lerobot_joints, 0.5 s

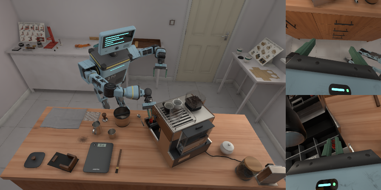R joints 113 4 -102 64 -140 85 101, 709 -84 90, 70 -43 -57, -53 -85 -2, 12. L joints 67 87 -29 128 -76 63 -16, 428 313 173, 43 -49 -76, -80 -60 -7, 110. Torso joints 444. Base. Camera 1264 -728 1075, -54 52 -66, 68 74 3
{"right_j1.pos": 113.0, "right_j2.pos": 3.6, "right_j3.pos": -101.6, "right_j4.pos": 64.3, "right_j5.pos": -139.8, "right_j6.pos": 85.3, "right_j7.pos": 100.7, "right_grip.pos": 11, "left_j1.pos": 66.5, "left_j2.pos": 87.5, "left_j3.pos": -29.2, "left_j4.pos": 127.6, "left_j5.pos": -75.7, "left_j6.pos": 62.8, "left_j7.pos": -15.7, "left_grip.pos": 100, "t1.pos": 444.2, "forward.pos": 0.0, "left.pos": 0.0, "turn_left.pos": 0.0}

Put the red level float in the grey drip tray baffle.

{"right_j1.pos": 112.3, "right_j2.pos": 3.3, "right_j3.pos": -101.8, "right_j4.pos": 63.6, "right_j5.pos": -139.9, "right_j6.pos": 85.4, "right_j7.pos": 100.8, "right_grip.pos": 0, "left_j1.pos": 66.5, "left_j2.pos": 87.5, "left_j3.pos": -29.2, "left_j4.pos": 127.6, "left_j5.pos": -75.7, "left_j6.pos": 62.8, "left_j7.pos": -15.7, "left_grip.pos": 100, "t1.pos": 444.2, "forward.pos": 0.1, "left.pos": 0.1, "turn_left.pos": 0.0}
